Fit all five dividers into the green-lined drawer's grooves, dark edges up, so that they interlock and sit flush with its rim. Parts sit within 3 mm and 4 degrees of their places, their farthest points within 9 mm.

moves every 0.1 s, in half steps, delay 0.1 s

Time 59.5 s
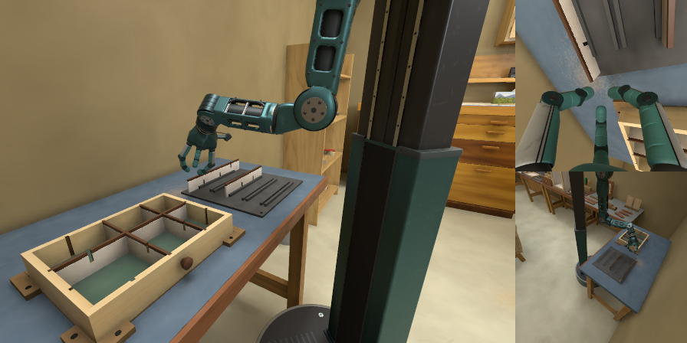C519 R451566448470594518510521403031t500476652i520511652m479512652e532514392

R512514621483518471500
R517516616480516469500
R521518608481514472500
R524518589483510476500
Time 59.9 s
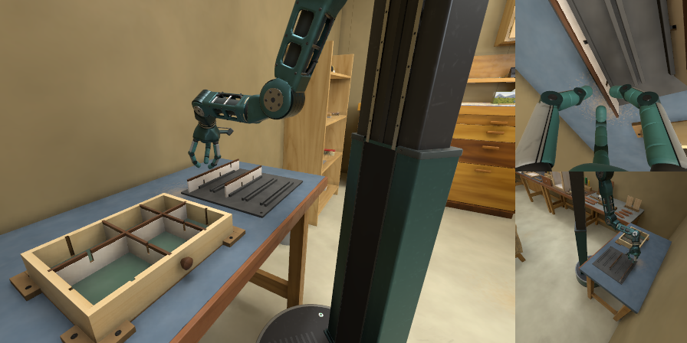C519 R456570471491599506502506400031t500476653i520512652m479512652e515507408

R526516567487508482500
R520512544493506487500
R514508525497502492500
R506504510499500497500
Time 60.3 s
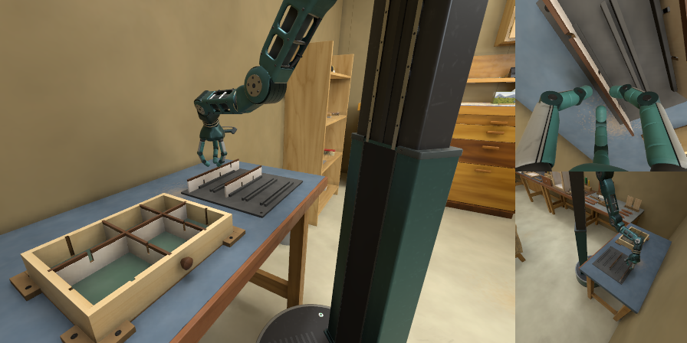C519 R460572480500600500499500400031t500476653i520512652m479512652e508500419

hold
hold
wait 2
R500506500
R500514500
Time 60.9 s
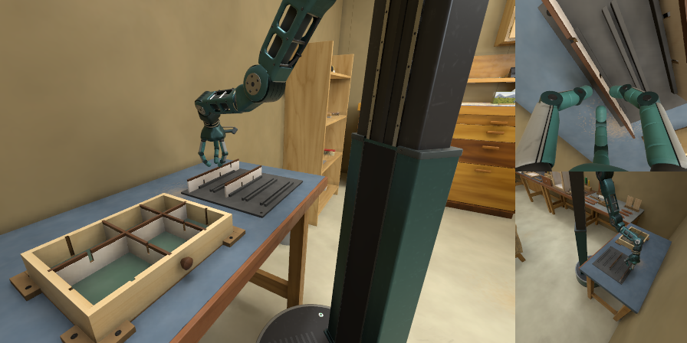C519 R460572480499600500499500400031t500476653i520512652m479512652e508500419

R500520500
R498524499
R498524499
R500522500t500503500i498499500m502499500
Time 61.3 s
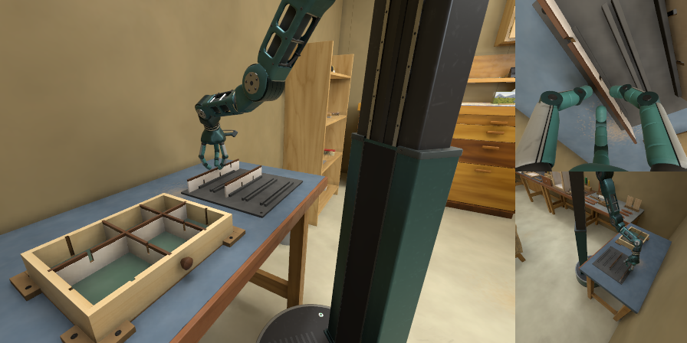C519 R459577480499600500499500400031t500476653i520512652m479512652e507499420

R500516500t500505500i496498500m504498500
R500510500t500505500i496498500m504497500
R500504500t500505500i496497500m504497500
Rt500505500i496497500m504497500
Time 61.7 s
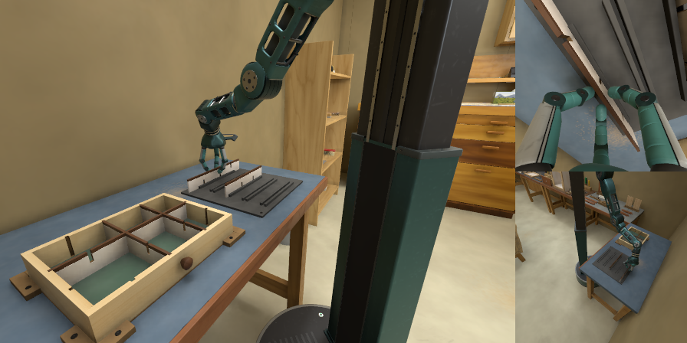C519 R459580480499600500499500400023t500481653i517510652m483510653e506498421

Rt500505500i496497500m505497500
Rt500505500i495497500m505497500
Rt500505500i495497500m505497500
Rt500506500i495497500m505497500
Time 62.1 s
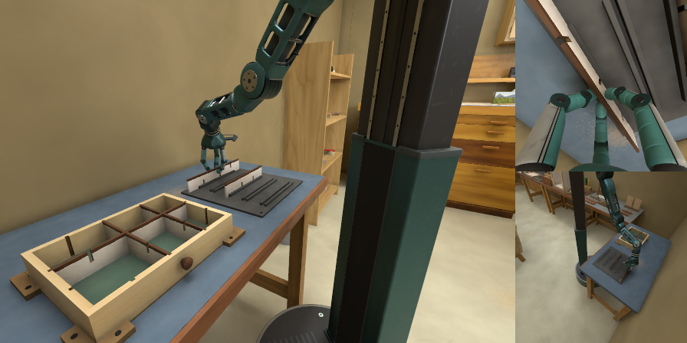C519 R460580480499600500499500400011t500487653i512507653m488507653e506498421

Rt500500499i500500499m505497499
Rt500499499m506497499
R500498500m506497499
R500492500t500511495i485491492m512493492
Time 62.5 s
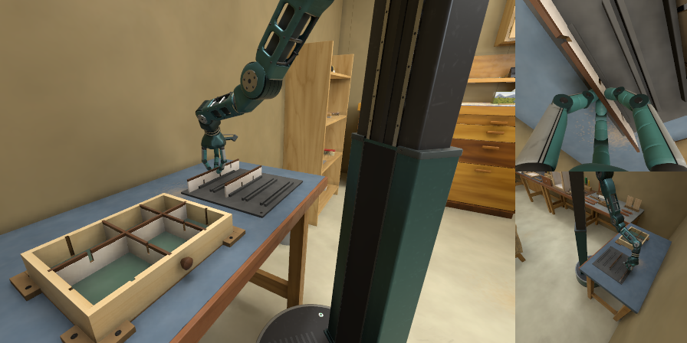C519 R460580480499600500499500400008t500488652i513508653m492505653e506498421

R500482500t500521489i473484482m522487482
R500476500t500526484i465480473m529483473
R500476500t500523485
R501480498
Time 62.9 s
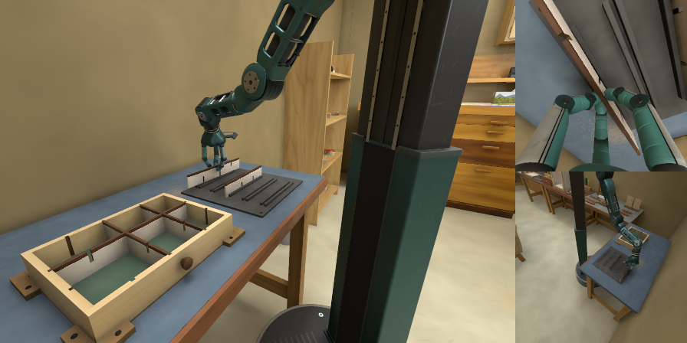C519 R459576480499600500499500400001t500494650i512507652m494503651e507500420

R500488500
hold
hold
hold
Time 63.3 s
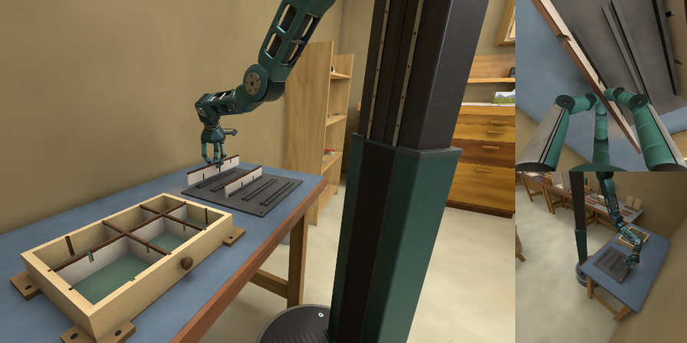C519 R460574480499600500499500400001t500494650i511507653m494503651e508500419

R494492495500508500500
R486484488503516504500
R470470480503530511500
R459460470505542516500
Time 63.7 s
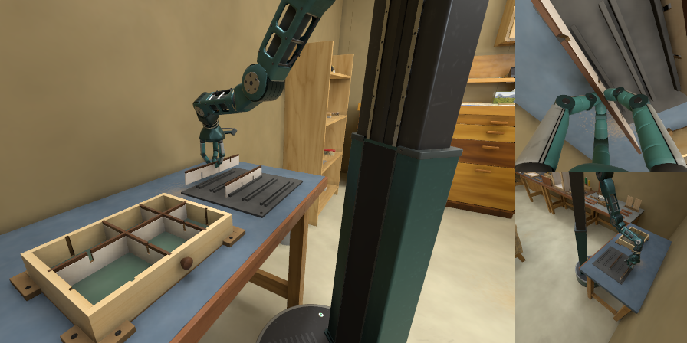C519 R458572478498600502492501400001t500494650i511507653m494503651e507500418

R448450462505554521500i467481473
R445450458503558524500
R441452458500560527500
R440456460497562528500
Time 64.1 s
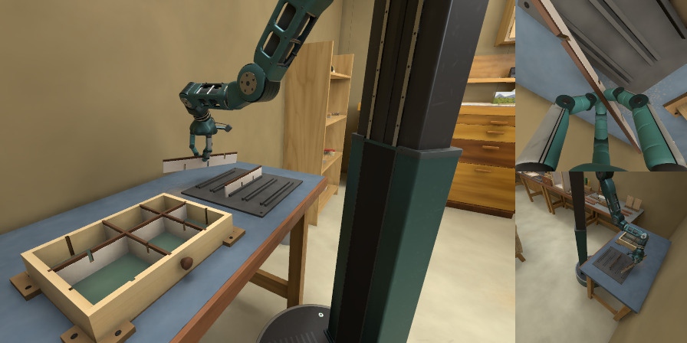C519 R447562471483598508455500411001t500494650i511507652m494503651e502499414

R440458460495562527500
R441462461491562527500
R441464461488562528500
R441466461486562527500
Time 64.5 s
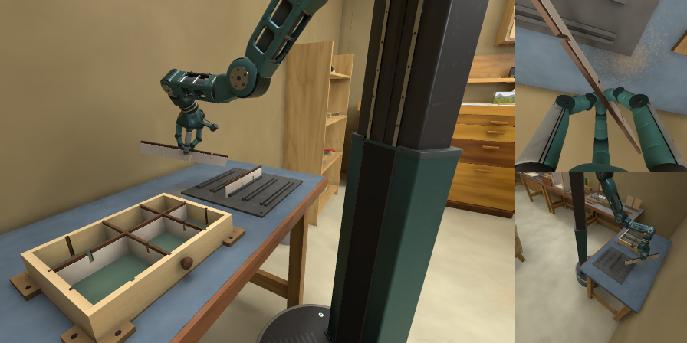C519 R434554463469594515422484439001t500494650i511507652m494503651e495495413

R442468459482560527500
R445470458479560527500
R450474456477560527500
R455480452474560525500
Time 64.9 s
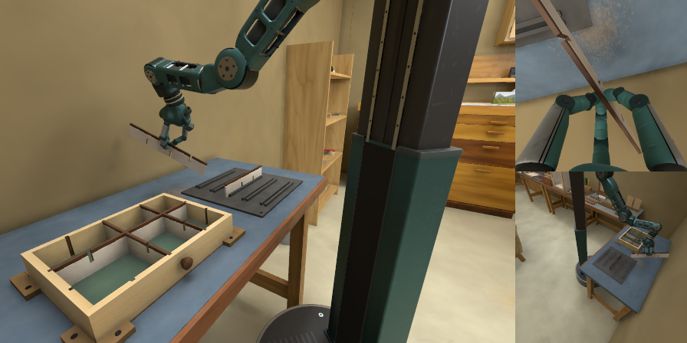C519 R422547454459589519409463480001t500494650i511507652m494503651e489491412

R463486445473558522500
R469490439469558520500
R482498430469558516500
R493506422469556513500
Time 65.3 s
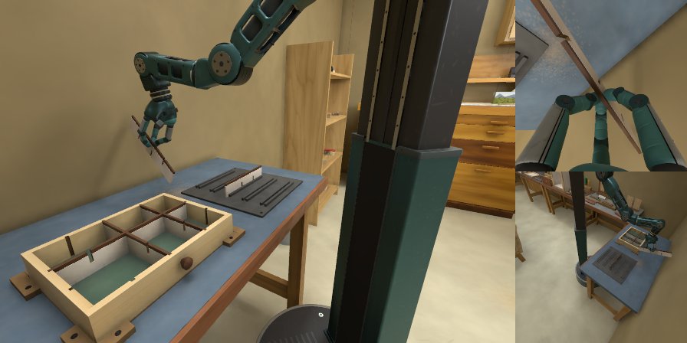C519 R414544442454586520418450526001t500494650i511507652m494503651e488490410

R505514415469552509500
R514518411469550504500
R523518406470546498500
R530516403470544493500
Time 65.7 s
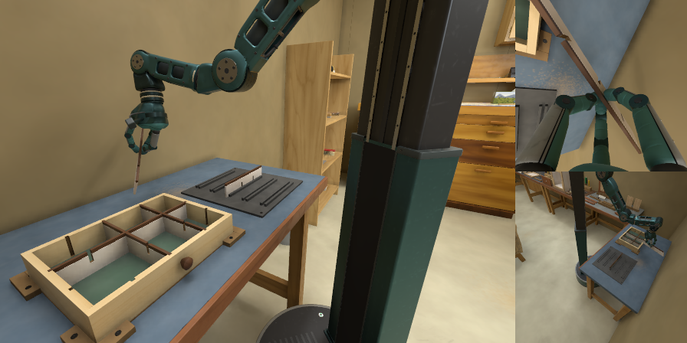C519 R416547424457589518437456564001t500494650i511507652m494503651e492496404

R536516404473540491500
R542516405474538489500
R547514405478536486500
R551514405479534485500
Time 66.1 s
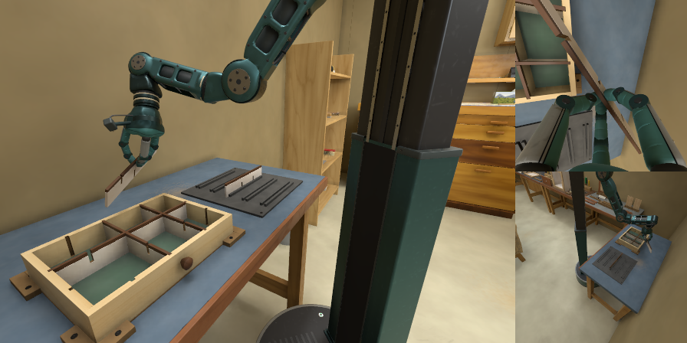C519 R425551402470595511459477588001t500494650i511507652m494503651e499502397

R554516404481532484500
R556518405484532483500
R556518405486530484500
R557520403488530485500
